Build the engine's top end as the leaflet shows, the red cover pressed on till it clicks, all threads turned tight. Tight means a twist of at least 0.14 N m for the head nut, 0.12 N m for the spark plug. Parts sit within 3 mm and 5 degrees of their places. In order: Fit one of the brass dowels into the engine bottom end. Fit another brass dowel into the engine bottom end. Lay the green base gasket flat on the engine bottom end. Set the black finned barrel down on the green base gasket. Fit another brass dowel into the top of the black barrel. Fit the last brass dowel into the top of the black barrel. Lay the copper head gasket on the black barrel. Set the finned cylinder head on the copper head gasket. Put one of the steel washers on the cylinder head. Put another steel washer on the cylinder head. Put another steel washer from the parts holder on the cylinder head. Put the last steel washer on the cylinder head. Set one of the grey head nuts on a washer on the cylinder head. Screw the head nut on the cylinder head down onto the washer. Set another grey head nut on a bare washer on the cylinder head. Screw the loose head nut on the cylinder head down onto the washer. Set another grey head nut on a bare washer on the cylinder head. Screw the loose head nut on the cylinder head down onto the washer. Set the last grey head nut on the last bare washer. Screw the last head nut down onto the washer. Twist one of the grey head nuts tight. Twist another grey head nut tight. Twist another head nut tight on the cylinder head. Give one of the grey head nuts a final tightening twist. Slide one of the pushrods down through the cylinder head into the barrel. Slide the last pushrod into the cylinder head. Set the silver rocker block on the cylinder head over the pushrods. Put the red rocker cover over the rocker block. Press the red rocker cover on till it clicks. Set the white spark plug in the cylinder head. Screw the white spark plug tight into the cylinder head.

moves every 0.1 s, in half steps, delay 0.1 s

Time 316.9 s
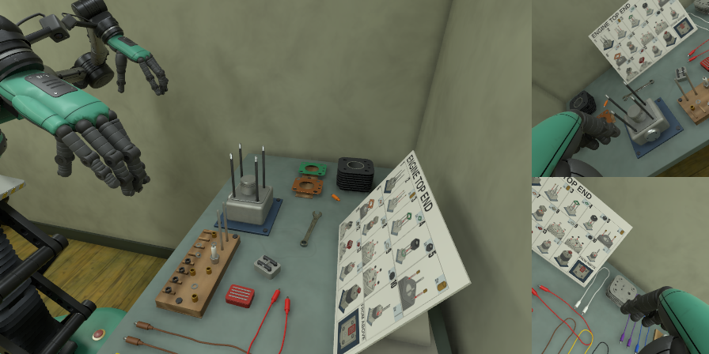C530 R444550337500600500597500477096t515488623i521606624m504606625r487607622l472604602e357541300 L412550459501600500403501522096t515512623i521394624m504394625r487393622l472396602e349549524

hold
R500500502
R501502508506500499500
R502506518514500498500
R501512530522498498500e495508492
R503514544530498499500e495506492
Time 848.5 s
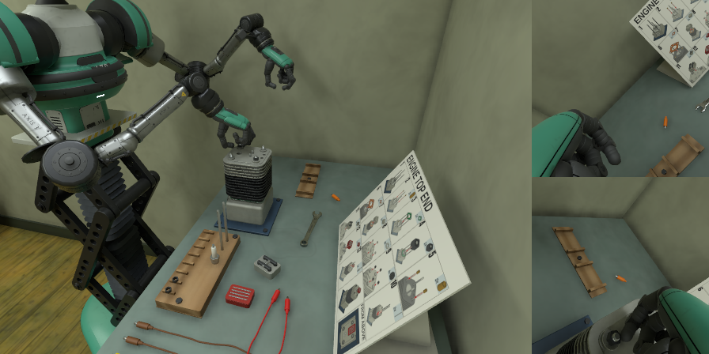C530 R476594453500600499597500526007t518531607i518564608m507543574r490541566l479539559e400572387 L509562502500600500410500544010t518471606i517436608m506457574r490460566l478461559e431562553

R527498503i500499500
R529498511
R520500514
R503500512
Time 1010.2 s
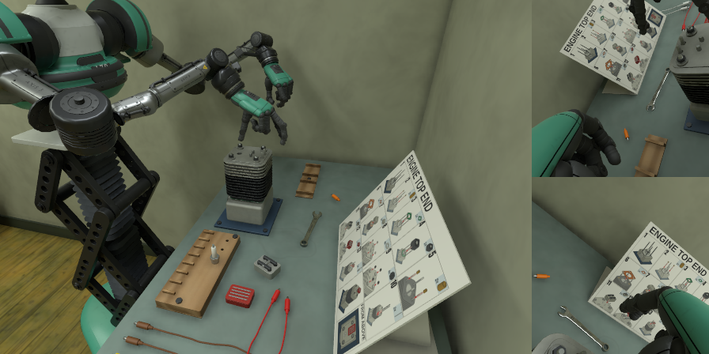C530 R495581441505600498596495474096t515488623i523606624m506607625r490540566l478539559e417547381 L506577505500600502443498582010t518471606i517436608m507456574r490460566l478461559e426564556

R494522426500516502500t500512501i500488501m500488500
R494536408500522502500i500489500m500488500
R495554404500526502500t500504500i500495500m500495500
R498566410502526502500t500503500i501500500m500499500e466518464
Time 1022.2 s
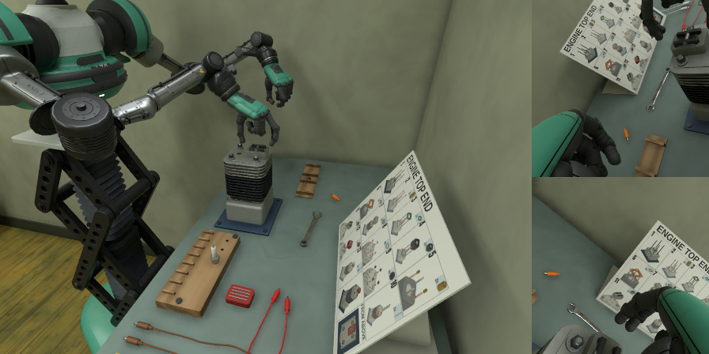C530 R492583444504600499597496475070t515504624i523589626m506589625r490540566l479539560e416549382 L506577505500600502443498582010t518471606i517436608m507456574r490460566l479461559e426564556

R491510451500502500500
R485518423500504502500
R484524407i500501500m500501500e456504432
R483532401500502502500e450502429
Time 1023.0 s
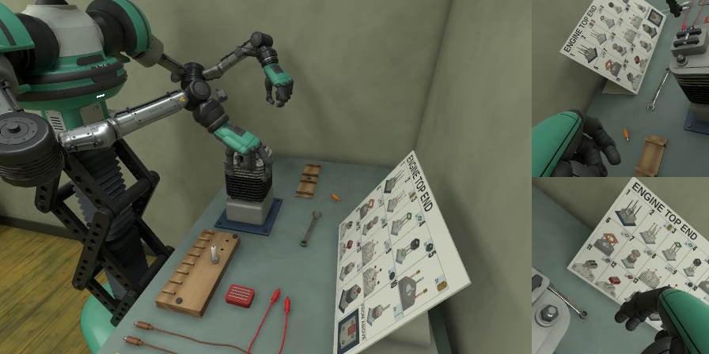C530 R485597411502600499596497473072t515503624i524591626m507591625r490540566l479539560e398552359 L506577505500600502443499582010t518471606i518436608m507456574r490460566l479461559e426564556

R489562415
R489564415498502500500
R489566417498502500500
R489566417
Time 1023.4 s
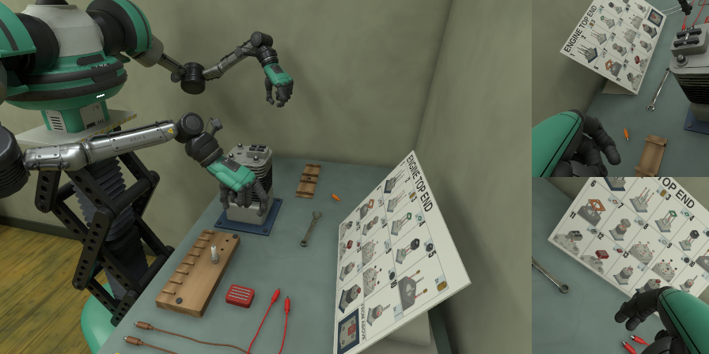C530 R483610393502600499596498471072t515503624i524591626m507591625r490540566l479539560e388553353 L506577505500600502443499582010t518471606i518436608m507456574r490460566l479461559e426564556

R489566417500502500500
R489566419e470498483
R487568423
R488562431
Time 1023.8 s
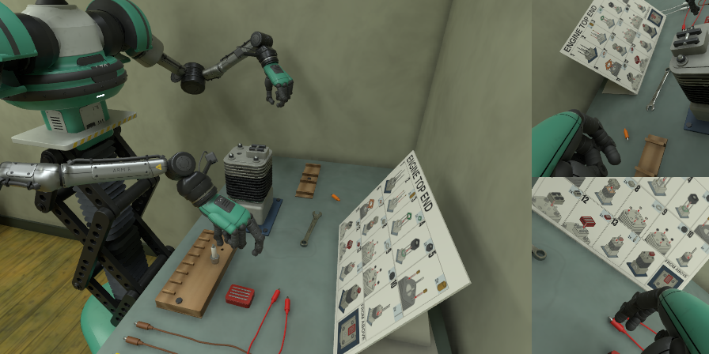C530 R481622378501600499596498471072t515503624i524591626m507591625r490540566l479539560e382554350 L506577505500600502443499582010t518471606i518436608m507456574r490460566l479461559e426564556

R489554441500500502500
R493538456
R495526470
R496514484
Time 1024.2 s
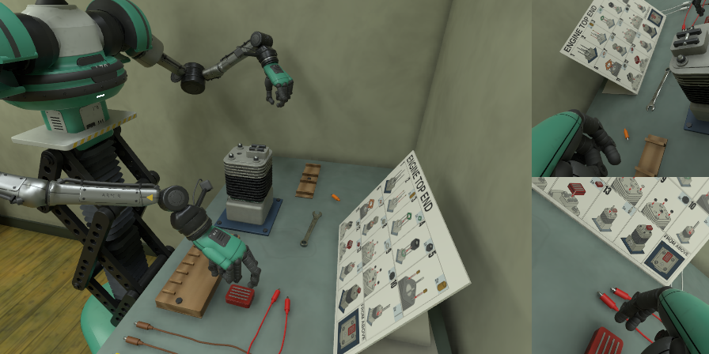C530 R478633367501600499596499471072t515503624i524591626m507591625r490540566l479539560e379554349 L506577505500600502443498582010t518471606i517436608m507456574r490460566l479461559e426564556

hold
hold
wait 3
R502498500
hold
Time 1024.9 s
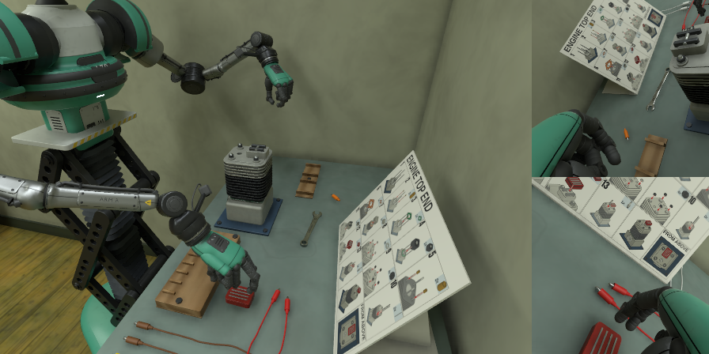C530 R478634365501600499596499471072t515503624i524591626m507591625r490540566l479539560e379555349 L506577505500600502443498582010t518471606i518436608m507456574r490460566l479461559e426564556

hold
R500498500
hold
R502500500
R510512499
R518524498
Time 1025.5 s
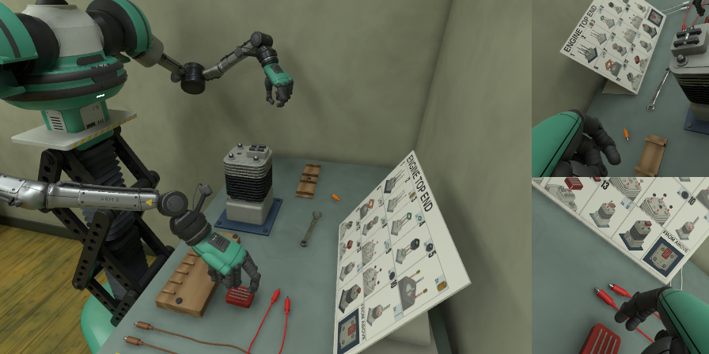C530 R479634365501600499596499471072t515503624i524591626m507591625r490540566l479539560e379555350 L506577505500600502443498582010t518471606i518436608m507456574r490460566l479461559e426564556

R520532498
R516534498
R508532499
R502526500
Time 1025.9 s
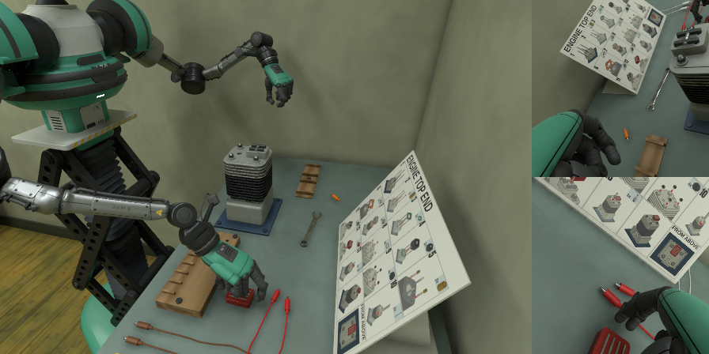C530 R482641365501600499596499471072t515503624i524591626m507591625r490540566l479539560e383558353 L506577505500600502443498582010t518471606i518436608m507456574r490460566l479461559e426564556

R500514500
hold
hold
Rt500504500i500499500m500497500
Rt500506500i500497500m500495500
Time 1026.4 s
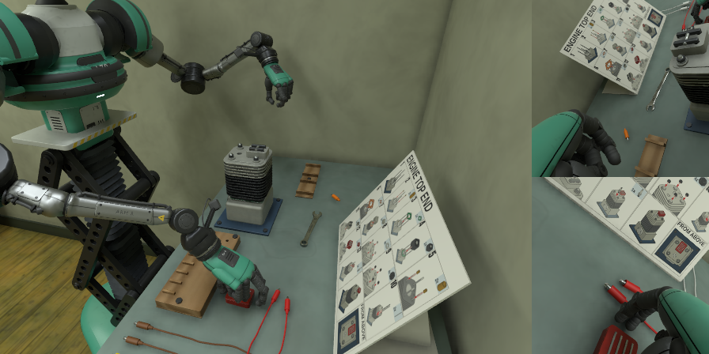C530 R483643365501600499596499471072t515503624i524591626m507591625r490540566l479539560e384559355 L506577505500600502443498582010t518471606i518436608m507456574r490460566l479461559e426564556

Rt500506500i500496500
Rt500505500i500496500m500495500
Rt500505500i500496500m500495500
Rt500505500i500496500m500495500
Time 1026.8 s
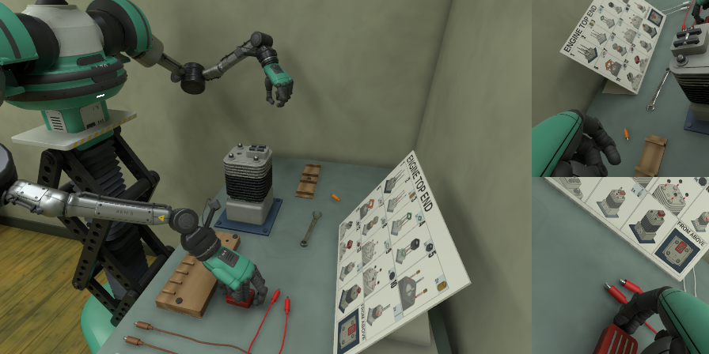C530 R483643365501600499596499471061t515510624i524587626m506585625r490540566l479539560e384559355 L506577505500600502443498582010t518471606i518436608m507456574r490460566l479461559e426564556

Rt500504500i500496500m500495500
Rt500499500i500496500m500499500
Ri500495500
hold
Rt500507500i500499500m500497499
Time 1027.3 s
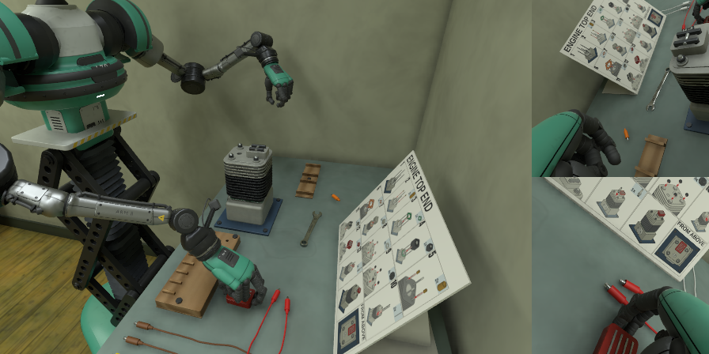C530 R483643365501600499596499471056t515510624i524582626m506582626r490540566l479539560e384559355 L506577505500600502443498582010t518471606i518436608m507456574r490460566l479461559e426564556

Rt501519498i499495499m500491498r500500498l500501498
Rt502529495i499489498m500487497r500500497l500500497
Rt502530494i499486498m499486497
Rt502530494i499485498m499484496r500500497l501500497
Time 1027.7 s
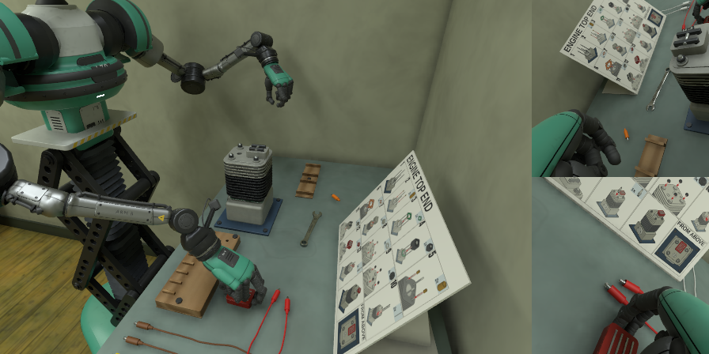C530 R483643365501600499596499471053t515513624i524581625m507581625r490540564l479539558e384559355 L506577505500600502443498582010t518471606i518436608m507456574r490460566l479461559e426564556

Rr500500497
Rl501501498
Rr499500497l500500498
hold
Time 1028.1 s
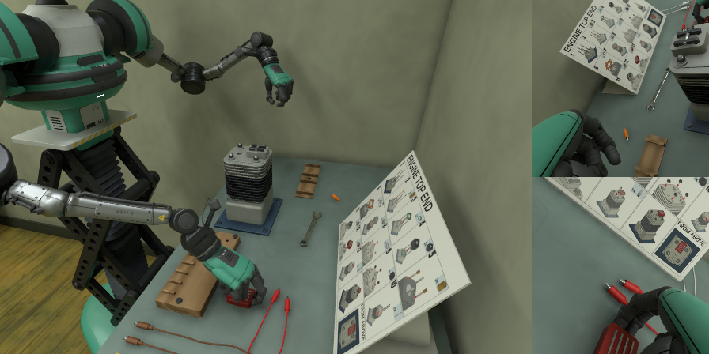C530 R483643365501600499596499471052t515513624i524581625m506581625r490540560l479540554e384559355 L506577505500600502443498582010t518471606i518436608m507456574r490460566l479461559e426564556

R500496500r500501497l500500498
R501478506
R502454516e498482486
R504434540500502500500r499501499l500501499e502478486
R507424560
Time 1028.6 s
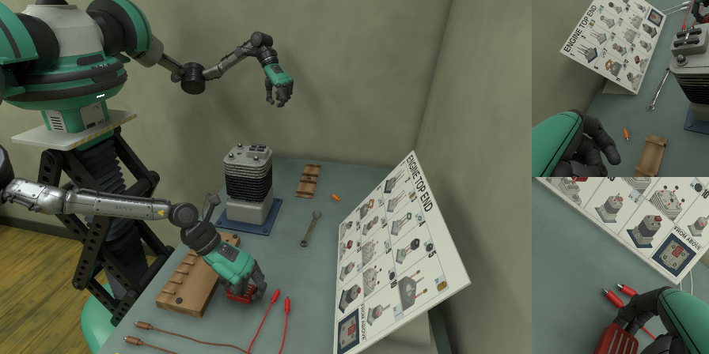C530 R483639366501600499596499471052t515513624i524581625m506581625r491541557l479540552e383558353 L506577505500600502443498582010t518471606i518436608m507456574r490460566l479461559e426564556

R510422571
R512420573500502500500r500501499l500501499
R510420575
R510420573
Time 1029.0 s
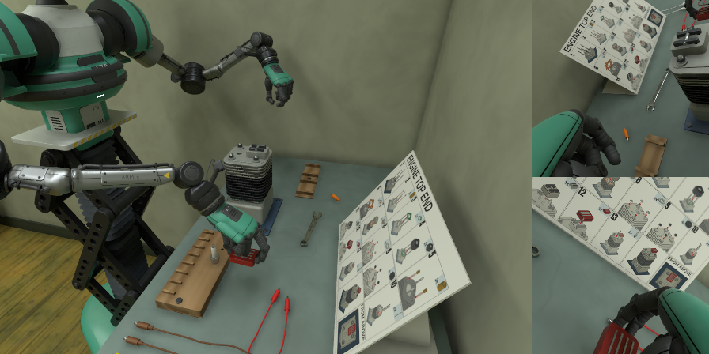C530 R485623380501600499595499469052t515513624i524581625m506581625r490542557l478541552e386555353 L506577505500600502443498582010t518471606i518436608m507456574r490460566l479461559e426564556

R510422575
R511424577e542486519
R511426579e547484525
R513426581e550486533
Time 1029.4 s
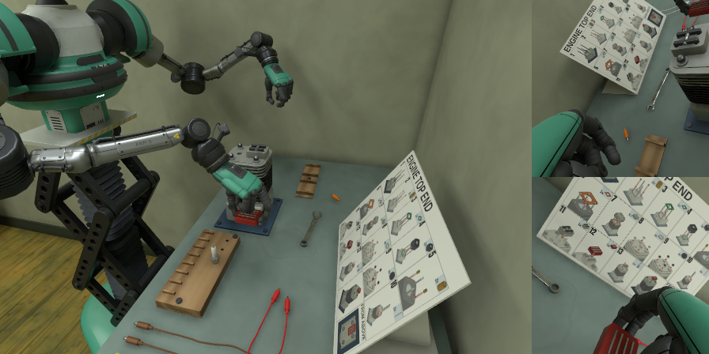C530 R487607395501600499595499469052t515513624i524581625m506580625r490542556l478542551e393553356 L506577505500600502443498582010t518471606i518436608m507456574r490460566l479461559e426564556

R513430583e551488539
R512436587
R510442589500498500500
R506448594500496500500
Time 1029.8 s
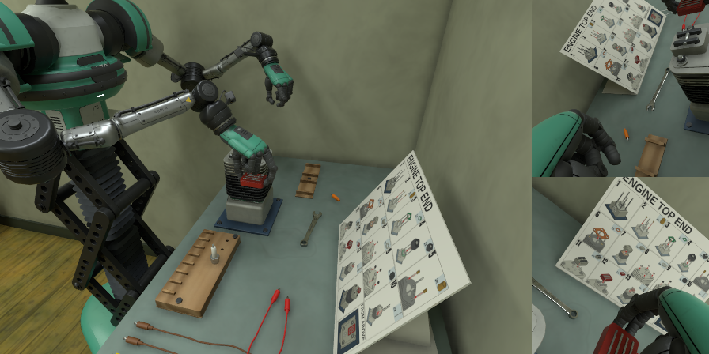C530 R490591415501600499595499469052t515513624i524581625m506580625r490542556l478542551e406550366 L506577505500600502443498582010t518471606i518436608m507456574r490460566l479461559e426564556

R505456598500494500500
R503462598e547484561
R502468590500496500500
R500474574500496500500
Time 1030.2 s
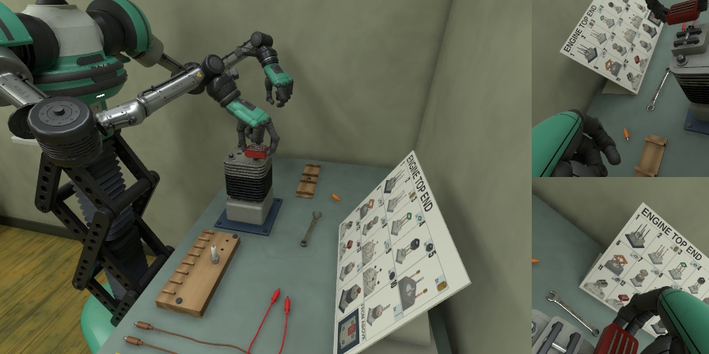C530 R492583433501600499596499472052t515513624i524581625m506580625r490542556l478542551e413548376 L506577505500600502443498582010t518471606i518436608m507456574r490460566l479461559e426564556

R499492548
R501510524500498500500
hold
R500504500
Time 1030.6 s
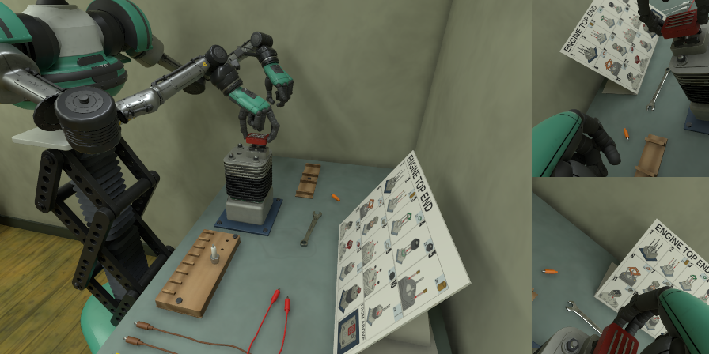C530 R492581444501600498596499474052t515513624i524581625m506580625r490542556l478542551e418547383 L506577505500600502443499582010t518471606i518436608m507456574r490460566l479461559e426564556

hold
hold
R498500500
R498504500
R498506500498500502500
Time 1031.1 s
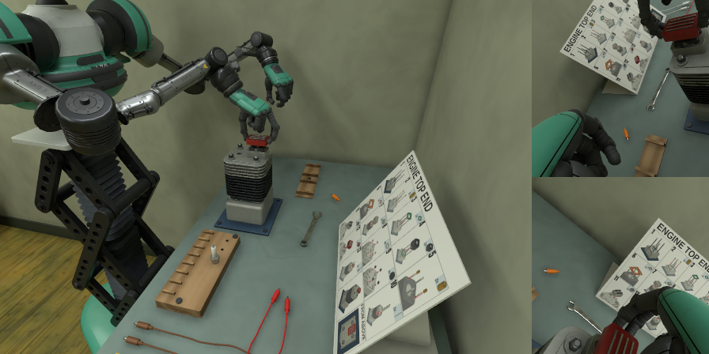C530 R492582444501600498597499474052t515513624i524581625m506580625r490542556l478542551e418547384 L506577505500600502443498582010t518471606i518436608m507456574r490460566l479461559e426564556

R498508502498498502500
R498508502498498502500
R498508500
R498508500
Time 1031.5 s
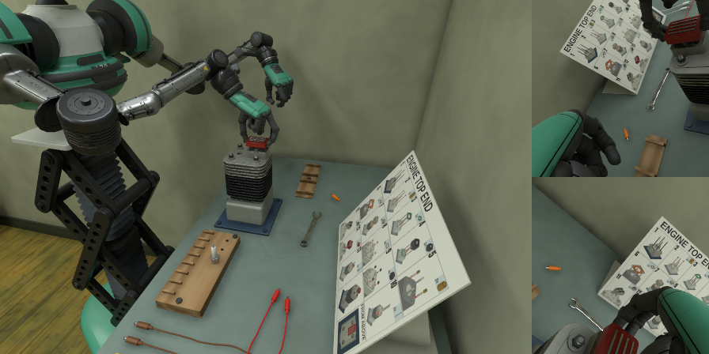C530 R492583444499600497597500475052t515513624i524581625m506580625r490542556l478542551e418548384 L506577505500600502443498582010t518471606i518436608m507456574r490460566l479461559e426564556

R500508500
R500510500
R500510500
R498508500
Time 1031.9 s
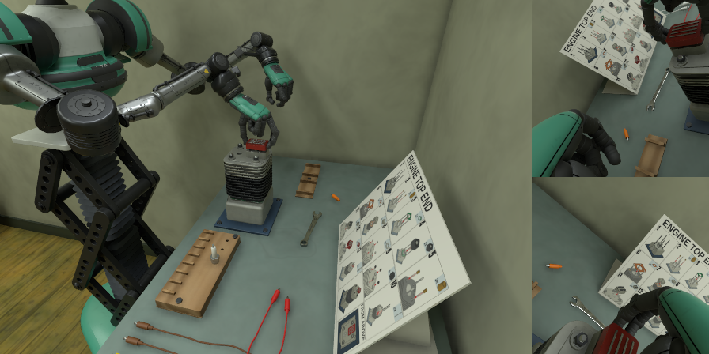C530 R492585444499600497597500475052t515513624i524581625m506580625r490542556l478542551e417549384 L506577505500600502443498582010t518471606i518436608m507456574r490460566l479461559e426564556

R498508500
R498510500
R500498500
hold
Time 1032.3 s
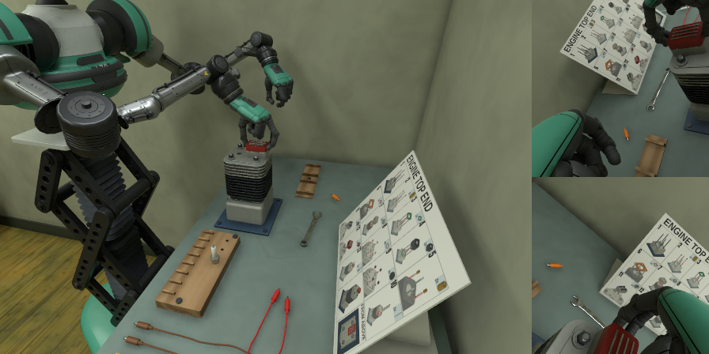C530 R492586445500600497597500475052t515513624i524581625m506580625r490542556l478542551e417549384 L506577505500600502443499582010t518471606i518436608m507456574r490460566l479461559e426564556

R500500500
hold
hold
hold
R500504500
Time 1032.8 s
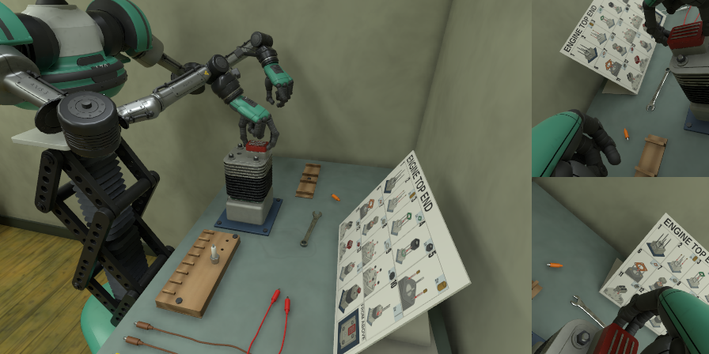C530 R492586444499600497597500475052t515513624i524581625m506580625r490542556l478542551e417549384 L506577505500600502443498582010t518471606i518436608m507456574r490460566l479461559e426564556

R500506500
R498510500
R498514500
R500516500
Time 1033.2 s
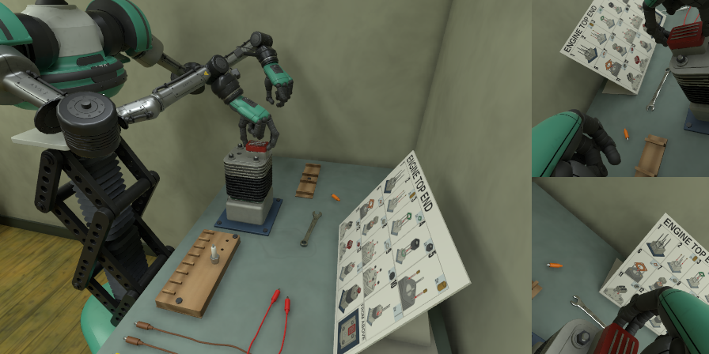C530 R492586444500600497597500475052t515513624i524581625m506580625r490542556l478542551e417549384 L506577505500600502443499582010t518471606i518436608m507456574r490460566l479461559e426564556

R500518498
hold
hold
R500520498
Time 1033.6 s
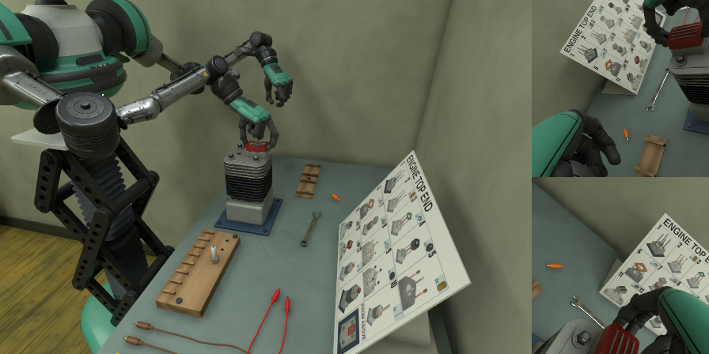C530 R492587444500600497597499475052t515513624i524580625m506580625r490542556l478542551e417550384 L506577505500600502443499582010t518471606i518436608m507456574r490460566l479461559e426564556

R500522498
R498524498
R498526498
R500526500
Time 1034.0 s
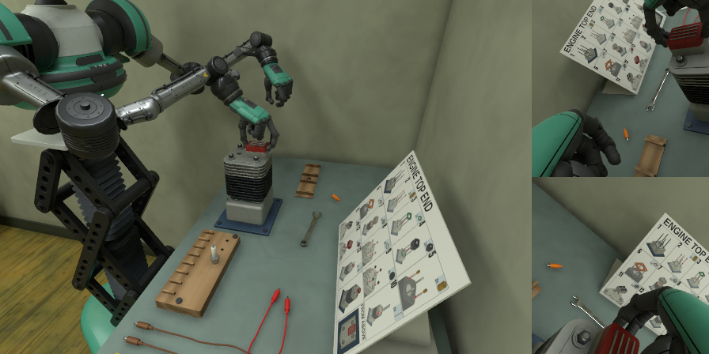C530 R492587444500600497597499475052t515513624i524580625m506580625r490542556l478542551e417550384 L506577505500600502443499582010t518471606i518436608m507456574r490460566l479461559e426564556

R500528500
hold
Rt503528493i499485498m500485497r500501500
Rm500484497
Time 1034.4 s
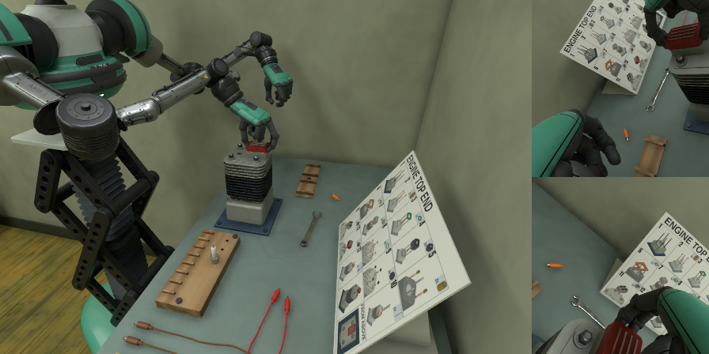C530 R492588444500600497597499475046t515518624i524579625m506579624r490543556l478542551e417550384 L506577505500600502443499582010t518471606i518436608m507456574r490460566l478461559e426564556

hold
R496520498498500502500
R498516498
R498510498
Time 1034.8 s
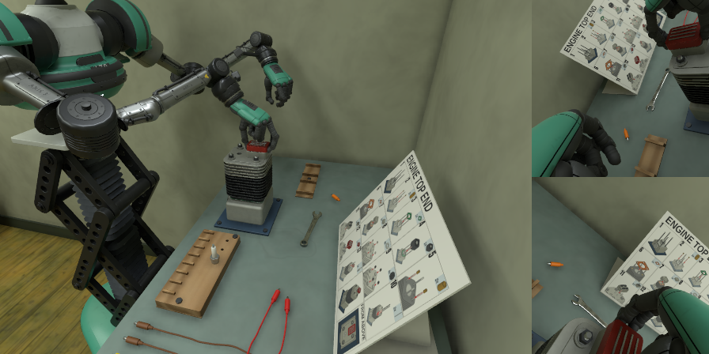C530 R492588444499600497597500474046t515518624i524579625m506580625r490543556l478542551e417550384 L506577505500600502443499582010t518471606i518436608m507456574r490460566l478461559e426564556

R498506498
R496504500
R496502500
Rt502530493i499485498m500484497
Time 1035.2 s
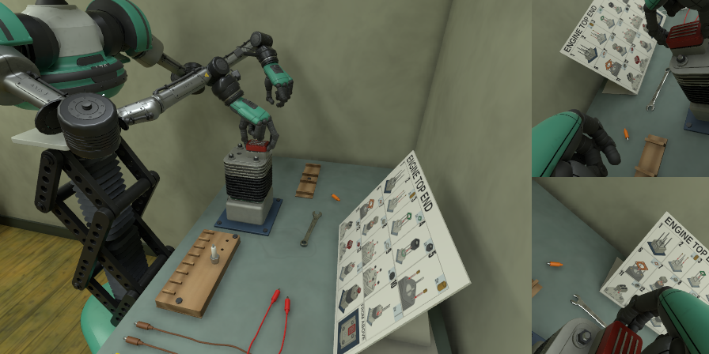C530 R492587444499600497597500474045t515517624i524578625m506578625r490543556l478542551e417550384 L506577505500600502443499582010t518471606i518436608m507456574r490460566l478461559e426564556

Rm500483496
Rm500484496
hold
hold
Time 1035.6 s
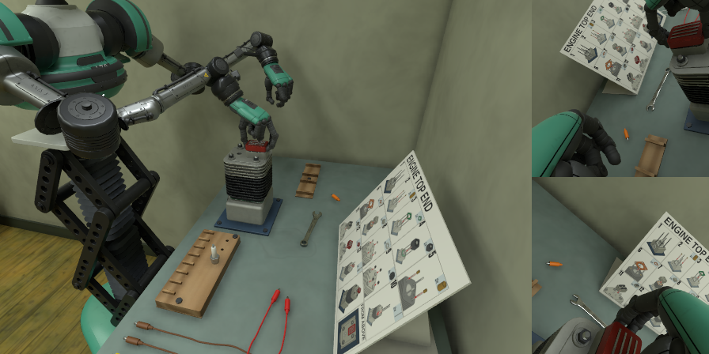C530 R492588444500600496597499474047t515515624i524578626m507578625r490543556l478542551e417550384 L506577505500600502443499582010t518471606i517436608m507456574r490460566l479461559e426564556

R500508502t501517498i499492499m500492499
Rt500501500i500499500m500499500
R498506502t500501500i500501500m500501500
Rt501500500i500501500
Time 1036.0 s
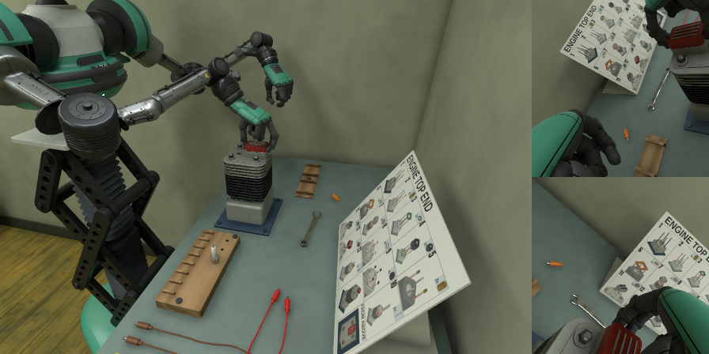C530 R492588444499600497597500474052t514512625i524579626m507579625r490543556l478542551e417550385 L506577505500600502443498582010t518471606i517436608m507456574r490460566l479461559e426564556

Rt501500500i500501500m500501500
Rt501499500i500501500m500501500
Rt500494500i500507500m500507500r500498503l500499503
Rt500491499i499509499m499510499r500499505l501498505
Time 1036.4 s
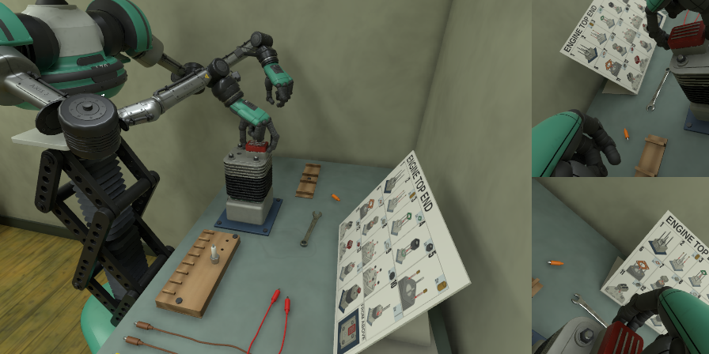C530 R492589445499600497597500474057t515510625i524582626m507582625r490543556l478542551e417550385 L506577505500600502443498582010t518471606i518436608m507456574r490460566l479461559e426564556

Rt500494500m499509500r500499505l501497506
Rt500498500i499502500m500502500r500499506l500499505
Rt500501500i500499500m500498500l500500504
Rm500497500r500498503l500500502
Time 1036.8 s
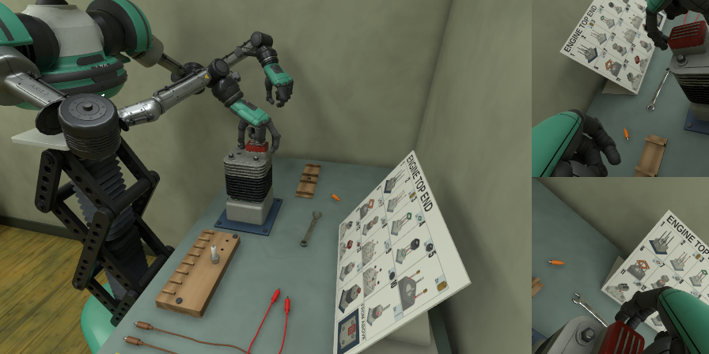C530 R491589445499600497597500475071t515504624i523590625m506591625r490541563l479539558e417550385 L506577505500600502443499582010t518471606i517436608m507456574r490460566l479461559e426564556

R500496500i500499500r500500502l500500501
R500480500502500500500r500500501
R498464498504500500500r500500501
R494460497504502498500
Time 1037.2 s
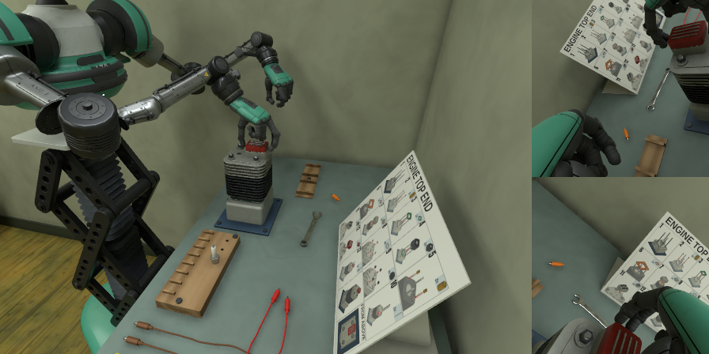C530 R491586445499600498597500475068t515505624i524589625m506589625r490541566l478539559e417550385 L506577505500600502443498582010t518471606i517436608m507456574r490460566l479461559e426564556

R492468497
R494482499
hold
hold
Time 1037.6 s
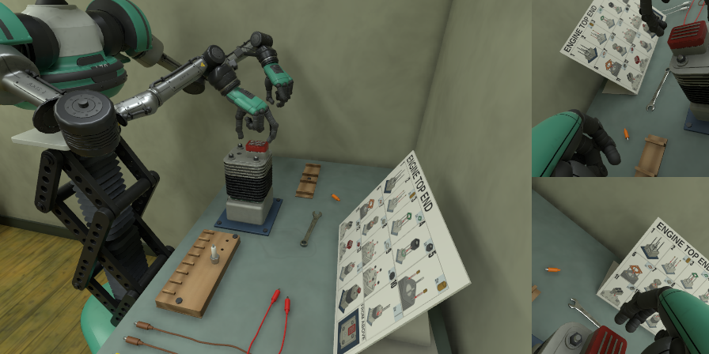C530 R490581444500600499596500474068t515505624i524589625m506588625r490540566l478539559e417548383 L506577505500600502443498582010t518471606i517436608m507456574r490460566l479461559e426564556

hold
Rt500506500i500494500m500494500
Rt500512500i500488500m500489500
Rt500513500i500487500m500488500
Rt500511500i500488500m500488500
Rt500510500i500488500m500488500
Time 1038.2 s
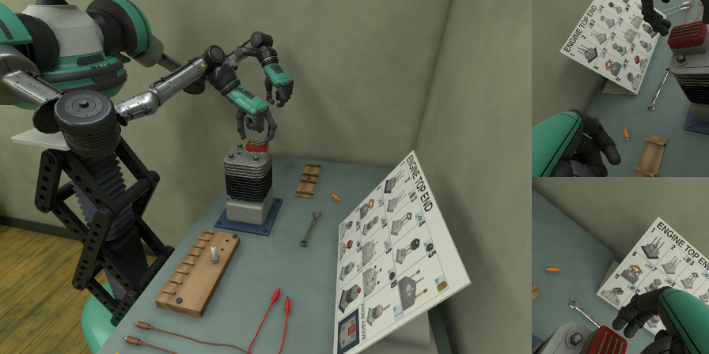C530 R490581444500600499596500474049t515515624i524578625m506579625r490540566l478539559e417548383 L506577505500600502443498582010t518471606i517436608m507456574r490460566l479461559e426564556

Rt500509500i500488500m500488500
Rt500509500i500495500m500493500
Rt500508500i500495500m500495500
Rt500503500m500497500
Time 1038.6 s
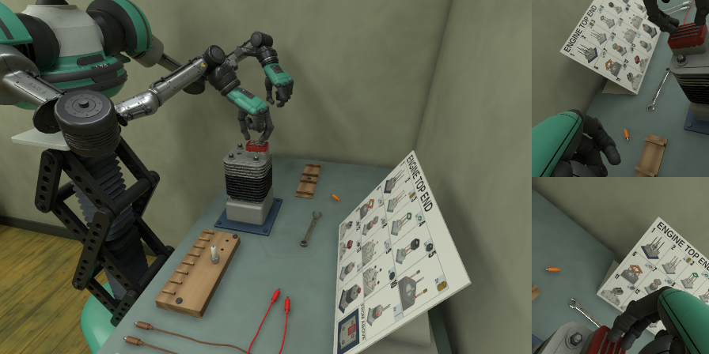C530 R490581444500600499596500474024t515526624i524565625m506565625r490540566l478539559e417548383 L506577505500600502443498582010t518471606i518436608m507456574r490460566l479461559e426564556

Ri500499500m501500500
Rt501511497i499494498m500494498r500500499
Rt500502500i500499500m500499500r499500500
Rt501508498i500496499m499496499r500500499
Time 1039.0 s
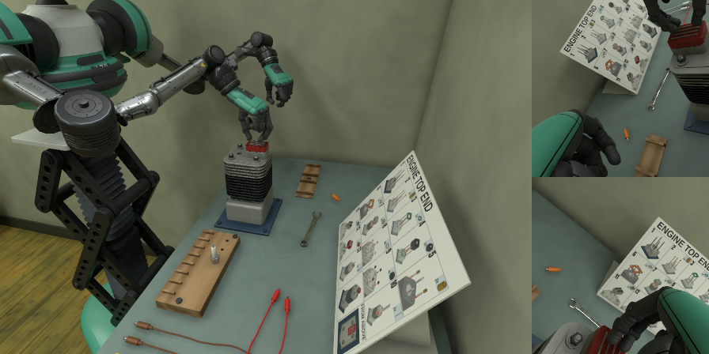C530 R490581444500600499596500474017t515531624i523562625m507563625r490540566l478539559e417548383 L506577505500600502443498582010t518471606i518436608m507456574r490460566l479461559e426564556

Rt502516495i499492498m499492497r500500497l501501498
Rt500497501i500502501m500502501r500500501l501500500
hold
Rr500500502
